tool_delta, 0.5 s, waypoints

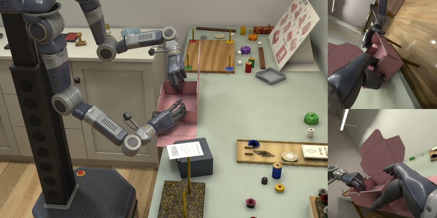R -27 915 1439, 20 13 97, 88 -45 -12, 96, tips 15 -14 122, 21 106 124, 4 108 125, -14 108 121, -28 104 102. L 26 935 1638, 32 93 -18, 18 12 98, 3, tips 15 -44 121, 24 -62 125, 6 -62 124, -10 -40 58, -21 -40 52. Base. Camera 978, -2 54 84, 100 4 0

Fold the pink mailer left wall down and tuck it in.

R495499501500500503500t501500500i500500500m500500500r494499501l500501499 L499502498522503498497t502483493i498514495m500514493r499499499l500500499 B500500500
